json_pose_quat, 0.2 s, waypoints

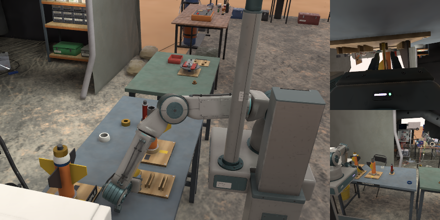R 4 518 807, 91 -9 -41, 10 100 0, 32. Base. Camera -1035 263 1685, 88 11 -47, 14 -99 3
{"arm": {"position": [0.004, 0.518, 0.807], "rotation": [0.542, 0.042, 0.839, -0.026], "gripper": 0.032}, "base": [0.000, 0.000, 0.000]}

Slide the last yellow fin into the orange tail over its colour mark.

{"arm": {"position": [0.003, 0.518, 0.807], "gripper": 0.001}}
